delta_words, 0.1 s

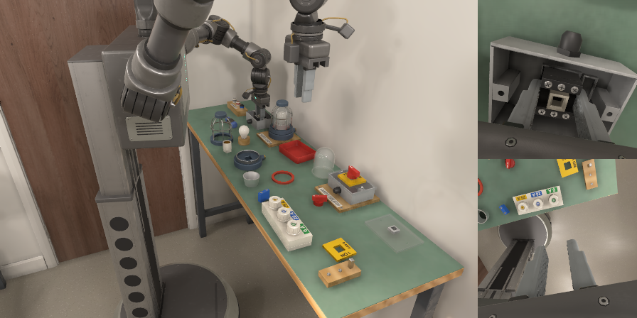R 138 282 773, 0 100 0, 34 0 -94, 24. L 90 705 1614, 0 100 0, -37 0 93, 39. Base. Camera 1585, -1 50 87, 100 2 0

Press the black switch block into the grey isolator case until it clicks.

R right 0 L left 7 near 2 tipaway 0 close 10 B500500500
